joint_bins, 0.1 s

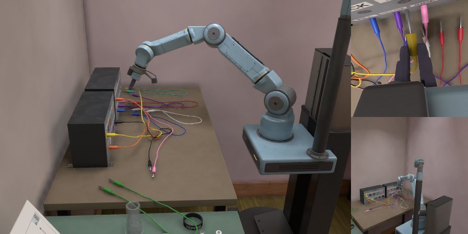R joints 37 50 31 68 -35 52 -21, 726 -231 140, 41 0 -91, -1 -100 -1, 12. Torso joints 512. Base. Camera 621 1401 748, -6 -90 -43, -100 7 1

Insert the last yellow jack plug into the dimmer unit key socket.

128 128 128 128 128 128 128 0 128 128 128 128
